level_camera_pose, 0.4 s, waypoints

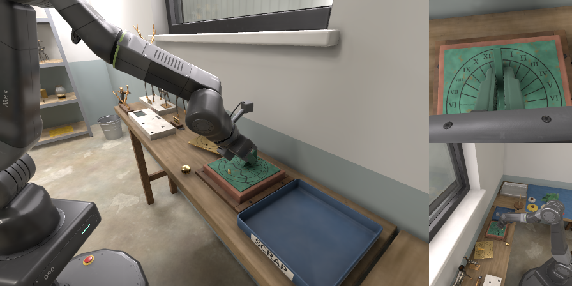R 91 326 504, 53 77 37, 57 0 -82, 8. Camera 383, -2 47 88, 100 3 0
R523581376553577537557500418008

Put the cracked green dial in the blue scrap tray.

R523578376553577536557500418000
